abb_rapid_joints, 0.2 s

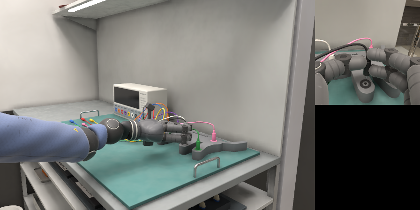R joints 46 18 -92 83 37 -25 139, 889 205 986, 85 51 -10, 51 -86 0, 1, tips 0 -13 159, 15 8 160, -15 13 160. Torso joints 934. Base. Camera 853 -629 1230, -7 98 -19, 100 7 0
MoveAbsJ [45.7,17.6,-92.2,83.4,37.2,-24.6,139.1], vmax, fine, tool0;
g_MoveTo 1.1;
Set_thumb [0.0,-13.1,158.7];
Set_index [15.2,7.7,160.0];
Set_middle [-15.2,13.3,160.0];
Set_torso [934.0];
Set_base [0.0,0.0,0.0];

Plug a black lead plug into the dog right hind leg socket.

MoveAbsJ [45.2,17.3,-91.8,82.4,36.8,-23.9,139.7], vmax, fine, tool0;
g_MoveTo 0.0;
Set_thumb [0.0,5.5,146.2];
Set_index [15.2,-8.1,150.0];
Set_middle [-15.2,-2.5,150.8];
